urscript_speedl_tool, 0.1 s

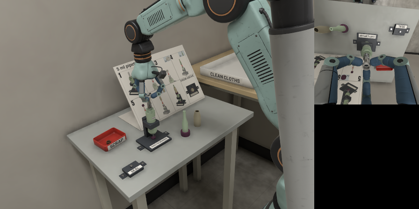R -72 400 828, 0 100 0, -97 1 -26, 19, tips 0 -19 132, 16 8 132, -15 8 131. Base. Camera 1351, -4 46 89, 100 10 0

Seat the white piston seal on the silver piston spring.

speedl(in_tool([0.008, -0.002, -0.018, 0.00, 0.00, 0.00]), a=5)
rq_move(218)
set_thumb([0.000, 0.000, 0.000])
set_index([0.008, 0.010, 0.001])
set_middle([-0.007, 0.010, 0.001])
set_base([0.000, 0.000, 0.00])
